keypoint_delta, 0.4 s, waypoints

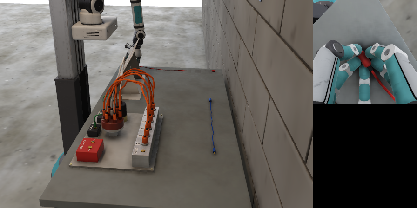R -181 824 2399, -27 96 3, 96 27 -12, 22, tips 0 -21 148, 14 -5 147, 11 14 146, -11 14 146, -14 -5 147. Base. Camera 832, 0 42 91, 100 0 0

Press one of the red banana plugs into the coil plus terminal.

R537515495452466506422476509t500509496i488504494m494493496r506493496l513504493 B500500500
